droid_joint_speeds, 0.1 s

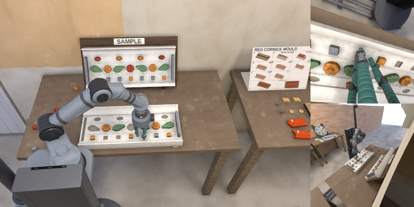R joints -28 101 53 85 -12 48 36, 326 -340 50, 0 0 -100, -85 53 0, 38. Torso joints 821. Base. Camera -503 -326 1314, 64 -7 -76, -9 -100 2

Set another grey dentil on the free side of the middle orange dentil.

[0.03, -0.07, -0.27, 0.05, -0.07, 0.26, -0.12, 0.67, 0.000, 0.000, 0.000, 0.00]
